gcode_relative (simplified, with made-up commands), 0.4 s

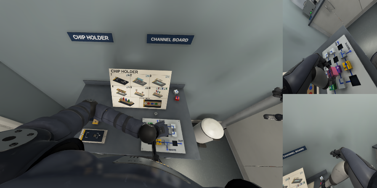R 378 -392 411, 51 72 -47, 86 -47 22, 96, tips 15 -12 123, 21 106 124, 4 106 125, -13 107 122, -28 104 102. L 290 -50 83, 19 20 -96, -40 91 11, 14, tips 15 -26 124, 15 -65 125, 7 -45 63, -10 -43 56, -22 -41 51. Base. Head 12 54. Camera 121 15 698, 57 12 -81, 21 -98 0

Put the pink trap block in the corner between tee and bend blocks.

T2 G91 G1 X-17.0 Y-88.8 Z-3.8 A0.3 B0.8 C-9.1 S0.6
